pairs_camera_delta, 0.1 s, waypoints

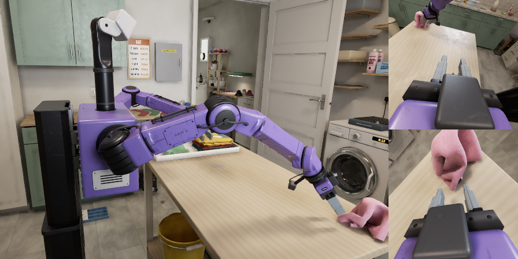R 479 255 896, 60 79 16, -16 32 -94, 49. L 53 31 1167, 45 52 -73, -88 10 -47, 31. Base. Camera 1357, 2 -97 -24

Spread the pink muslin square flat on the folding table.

R: position x=+5 y=+10 z=+2 rotation rx=+0.1 ry=-0.1 rz=+0.6 | L: position x=+0 y=+0 z=+0 rotation rx=+0.3 ry=-0.3 rz=+0.5 | base forward=+0 left=+0 turn_left=+0.0
